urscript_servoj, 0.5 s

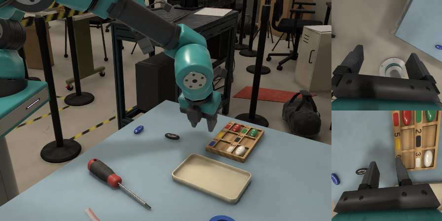R joints -14 59 71 3 42 118, 772 -35 869, 13 40 -91, 95 -30 1, 38. L joints 9 20 116 139 -19 19, 554 271 979, 43 -3 -90, -5 -100 0, 94. Camera 834 -810 1289, -19 87 -45, 98 21 0
servoj([-0.2384, 1.0344, 1.2330, 0.0440, 0.7333, 2.0590]) # right
rq_move(153) # right
servoj([0.1509, 0.3479, 2.0309, 2.4331, -0.3392, 0.3403]) # left
rq_move(0) # left

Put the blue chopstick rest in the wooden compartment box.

servoj([-0.3142, 0.8766, 1.6466, 0.0488, 0.5008, 2.0823]) # right
servoj([0.1503, 0.3476, 2.0308, 2.4303, -0.3396, 0.3434]) # left
